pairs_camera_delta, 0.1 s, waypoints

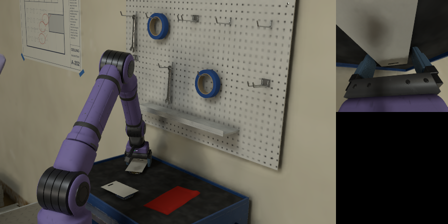R -134 226 1917, 3 82 57, -99 -7 15, 89. Camera 741, 3 -97 -26

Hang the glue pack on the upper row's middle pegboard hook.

position x=+0 y=-1 z=+1 rotation rx=-0.2 ry=-0.6 rz=+0.3 grip=-16
